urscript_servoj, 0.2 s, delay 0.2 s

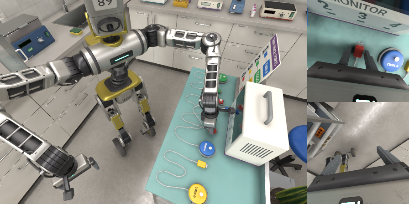R joints -37 118 21 105 108 -67 25, 401 -385 82, 0 0 -100, 0 -100 0, 110. L joints 96 34 -113 85 -102 69 -94, 554 215 20, 26 16 -95, 51 -86 0, 40. Torso joints 440. Base. Camera 688 -234 731, -50 35 -79, 60 80 -2
servoj([-0.6411, 2.0525, 0.3641, 1.8390, 1.8775, -1.1663, 0.4424]) # right
rq_move(0) # right
servoj([1.6699, 0.6012, -1.9708, 1.4911, -1.7817, 1.1984, -1.6329]) # left
rq_move(163) # left
set_torso([0.440])
set_base([0.000, 0.000, 0.0000])

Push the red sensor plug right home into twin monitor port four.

servoj([1.6788, 0.5998, -2.0027, 1.5541, -1.8913, 1.1886, -1.5275]) # left
set_base([0.000, 0.000, -0.0001])
